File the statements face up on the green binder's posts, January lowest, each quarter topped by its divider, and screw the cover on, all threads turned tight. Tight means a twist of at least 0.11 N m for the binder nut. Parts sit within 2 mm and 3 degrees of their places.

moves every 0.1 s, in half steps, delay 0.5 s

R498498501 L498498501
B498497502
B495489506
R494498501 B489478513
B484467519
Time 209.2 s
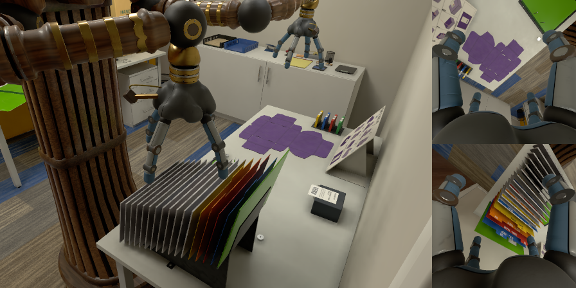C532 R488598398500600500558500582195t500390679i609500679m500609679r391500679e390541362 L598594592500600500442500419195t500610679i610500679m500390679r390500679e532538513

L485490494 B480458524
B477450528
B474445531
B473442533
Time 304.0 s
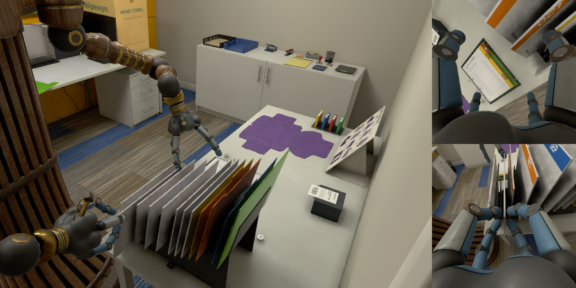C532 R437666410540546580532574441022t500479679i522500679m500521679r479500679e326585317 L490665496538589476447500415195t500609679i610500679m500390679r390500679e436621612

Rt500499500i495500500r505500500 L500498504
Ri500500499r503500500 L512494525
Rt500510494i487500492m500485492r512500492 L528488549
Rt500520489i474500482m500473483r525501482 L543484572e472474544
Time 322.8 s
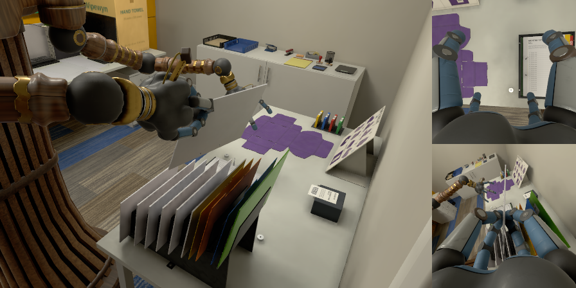C532 R495578415557536574513585449003t500489677i511501678m502511678r490498677e358539325 L549665571550584481511472405195t500610679i610500679m500390679r390500679e419619627

R480560590520524503500e566548515
R480562590521524504500e575572519
R481564589521524504500i467496475m496467475r527506480
R482564586522526502500
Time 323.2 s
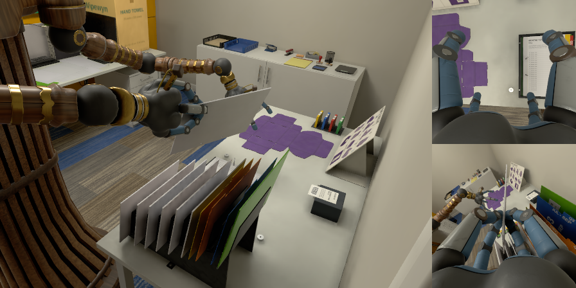C532 R493588436568529567501591460003t500489677i511501678m502511678r490499677e364540327 L549665571550585481511472405195t500610679i610500679m500390679r390500679e419619627

R481566584522526502500
R483568583522524502500
R486568584522524499500
R486568581522524499500
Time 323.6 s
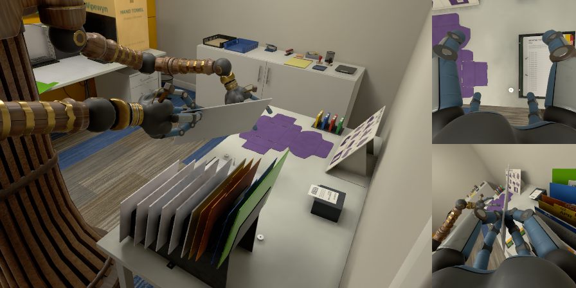C532 R490602455579522558491596474003t500488677i511501678m501511678r490498677e380553332 L549665571550585481511472405195t500610679i610500679m500390679r390500679e419619627

R486568577522524499500
R488572576522526499500
R490576575521526497500r527507481
R491578574523524496500
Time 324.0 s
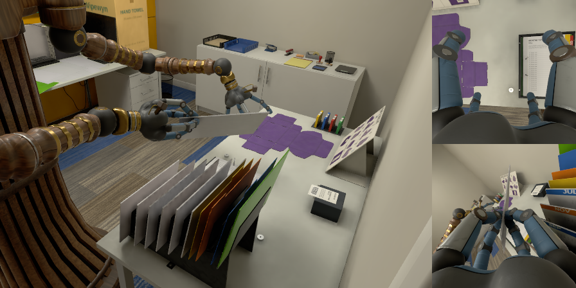C532 R488617473588516545487599492003t500488678i511501678m502511678r490498677e398582344 L549665571550585481511472405195t500610679i610500679m500390679r390500679e419619627

R495580572525524495500
R496582569525524495500
R498582565522524494500
R502584564522524494500e483578624
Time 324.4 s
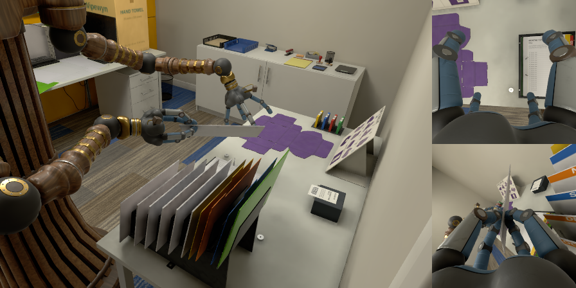C532 R486633490595510530486599511003t500488678i511501678m502511678r490498677e406615366 L549665571550585481511472405195t500610679i610500679m500390679r390500679e419619627

R506588559522524494500t501524483i467495475r527508480e481564624
R510590554522524494500e477556621
R513594548522522494500e476544619
R518594540519520494500e481530612
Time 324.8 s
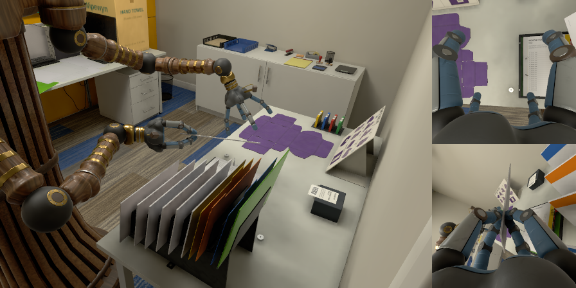C532 R486651505599504513492595529003t500488678i512501678m502511678r490499677e404640392 L549665571550585481511472405195t500610679i610500679m500390679r390500679e419619627

R522592531517516493500t501524483m495466474r526508481e484518606
R522578522513512495500e489508587
R520558514508508498500
R513530506504504500500
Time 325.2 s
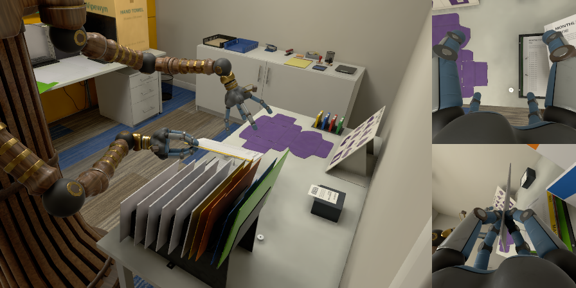C532 R489671516600501495502589545003t500489677i512501678m502511678r490499677e400652419 L549665571550585481511472405195t500610679i610500679m500390679r390500679e419619627

R504506500
hold
hold
Rt501524483i467494475m494466474r526509481
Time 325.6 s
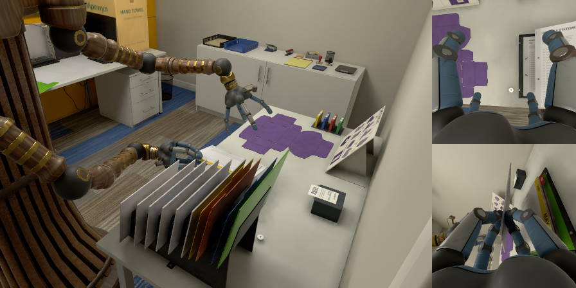C532 R493689522599498484510584553003t500488677i512501678m502511678r489499677e396655438 L549665571550585481511472405195t500610679i610500679m500390679r390500679e419619627

R500496500501498497500
L496496498
hold
hold
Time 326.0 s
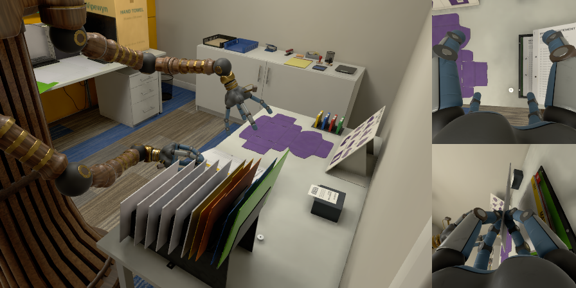C532 R494690522599499484509584554003t500489677i512501678m502511678r489499677e396655439 L549665571550584481511472405195t500610679i610500679m500390679r390500679e419619627

hold
R511508515500500496500t501525482r526510481
R521520529
R517524530498500497500
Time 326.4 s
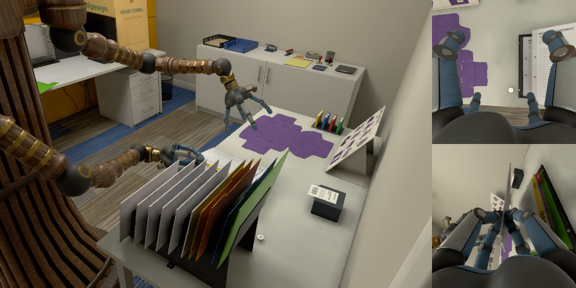C532 R494690522599499485509584554003t500489677i512501678m502511678r489499677e396655438 L549665571550584481511472405195t500610679i610500679m500390679r390500679e419619627

R507522517
R500516504
R496510498t501525482i467493475m493466474r525510482
hold
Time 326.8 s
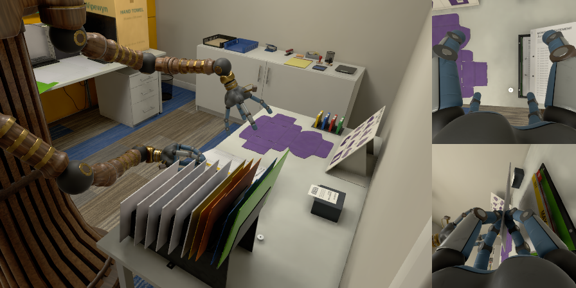C532 R497693525599498485510584554003t500489677i512501678m502511678r489499677e397654444 L549665571550585481511472405195t500610679i610500679m500390679r390500679e419619627

R494502497
R494504497
R496512498
R499520498499500498500
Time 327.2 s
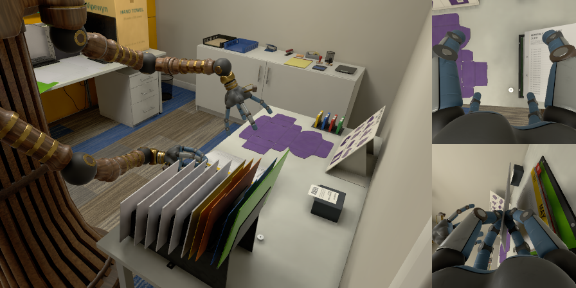C532 R498697527599497485511584553003t500489677i512501678m502511678r489499677e396653450 L549665571550584481511472405195t500610679i610500679m500390679r390500679e419619627

R497524499497500499500
R497514499
Rt501525482r525511482
hold
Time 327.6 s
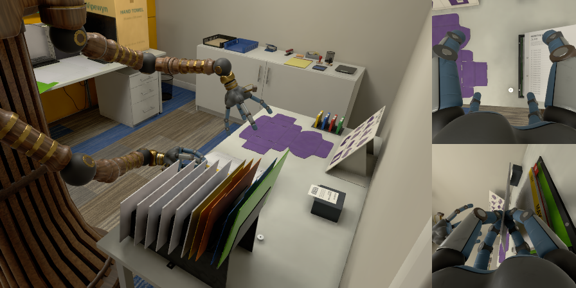C532 R498699527599497485510584553003t500489677i511501678m502511678r489499677e396654450 L549665571550585481511472405195t500610679i610500679m500390679r390500679e419619627

hold
hold
hold
R495496496
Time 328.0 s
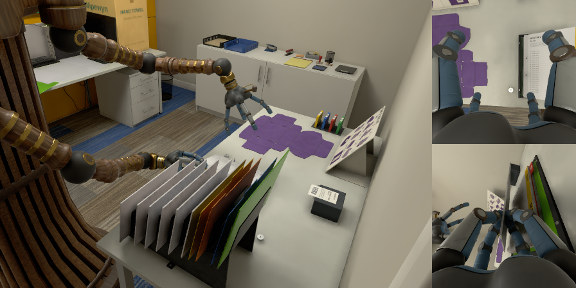C532 R498703527599497485510585552003t500489677i511501678m502511678r489499677e395654452 L549665571550585481511472405195t500610679i610500679m500390679r390500679e419619627

Rt501525482i467492475m492466474r524512483
R495498496
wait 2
R496496498
hold
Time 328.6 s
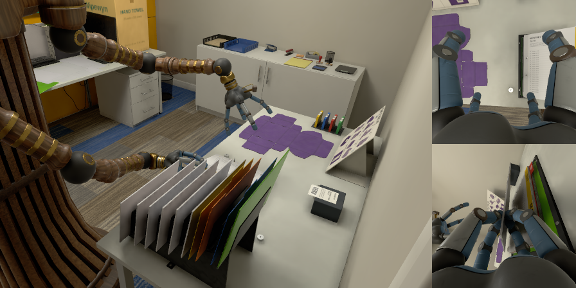C532 R498703527599498485510585552003t500489677i511501678m501511678r489499677e395654452 L549665571550585481511472405195t500610679i610500679m500390679r390500679e419619627

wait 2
Rt501524483i468494476m494467475r524510484 L499494494
R496496498500500500500t500512493i484496491m496483490r512504494 L503484473503506498500
R494498497501500502500t500499500i499500500m500499500r501500500 L510472448505514497500
R490502499504498511500t500499500i502499500m499502500r499501500 L517462424509520495500e551472480
R486504503506492522500t500499499i502499499m499502499r498501499 L522454409510524494500e564462475
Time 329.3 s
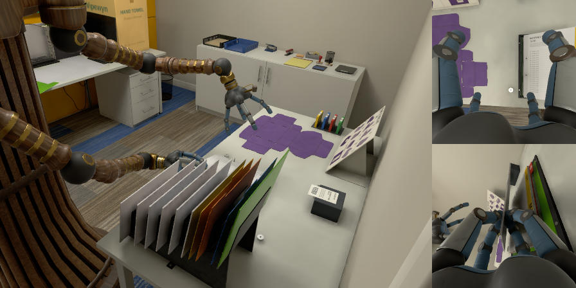C532 R498703527599498485510585552003t500489677i511501678m501511678r489499677e395654452 L549665571550584481511472405195t500610679i610500679m500390679r390500679e419619627

R484504504508488526500t500499499i502498499m499502499r498501499 L523450402510526494500e567460469
R485506506508488526500t500497499i502498499m500502499r497501499 L523448402510526494500e567460464
R486506508509488527500t500492500i508498499m500510500r491502500 L522450405510526494500e567460460
R486506508509488527500t500492501i508498499m500508500r489502500 L523452407509526495500e567458455
